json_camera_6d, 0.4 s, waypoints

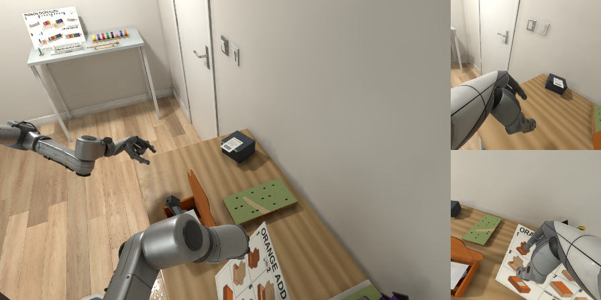R -4 228 665, -11 53 84, 97 -14 22, 26, tips 14 21 134, 17 80 135, 7 47 80, -11 43 72. L -306 23 1144, 78 55 31, -16 66 -74, 31, tips 13 -18 134, 16 -83 135, 7 -48 80, -11 -43 71. Base. Camera 908, -4 -75 -66
{"right": {"position": [-0.004, 0.228, 0.665], "rotation": [-0.236, -0.834, 0.499, 0.965, -0.141, 0.220], "gripper": 0.026, "thumb": [0.014, 0.021, 0.134], "index": [0.017, 0.080, 0.135], "middle": [0.007, 0.047, 0.080], "ring": [-0.011, 0.043, 0.072]}, "left": {"position": [-0.306, 0.023, 1.144], "rotation": [0.605, -0.523, -0.600, -0.165, 0.655, -0.737], "gripper": 0.031, "thumb": [0.013, -0.018, 0.134], "index": [0.016, -0.083, 0.135], "middle": [0.007, -0.048, 0.080], "ring": [-0.011, -0.043, 0.071]}, "base": [0.000, 0.000, 0.000]}

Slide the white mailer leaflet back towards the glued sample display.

{"right": {"position": [0.087, 0.216, 0.620], "rotation": [-0.126, -0.836, 0.534, 0.981, -0.025, 0.192], "gripper": 0.026, "thumb": [0.014, 0.021, 0.133], "index": [0.016, 0.080, 0.135], "middle": [0.007, 0.046, 0.080], "ring": [-0.011, 0.044, 0.071]}, "left": {"position": [-0.305, 0.023, 1.144], "rotation": [0.607, -0.523, -0.599, -0.165, 0.654, -0.738], "gripper": 0.031, "thumb": [0.013, -0.018, 0.134], "index": [0.016, -0.083, 0.135], "middle": [0.007, -0.047, 0.080], "ring": [-0.011, -0.043, 0.071]}, "base": [0.000, 0.000, 0.000]}
